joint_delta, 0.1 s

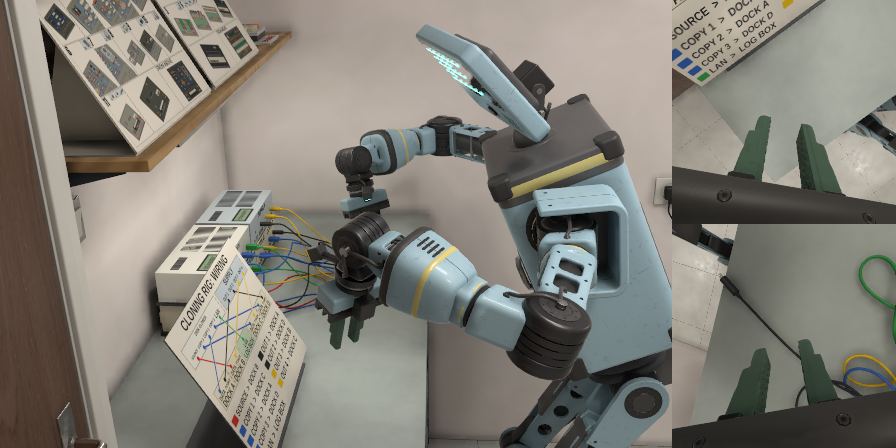R joints 107 58 -86 106 105 -91 -72, 435 -270 112, -24 19 -95, 86 51 -11, 28. L joints 107 81 -67 112 101 -90 -17, 437 405 224, 19 -22 -96, -75 -66 0, 26. Torso joints 441. Base. Camera 290 1566 900, 12 -92 -37, -99 -11 -5

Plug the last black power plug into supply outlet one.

R480505500530537492382500 L502500501500501498501500 T499 B500500500
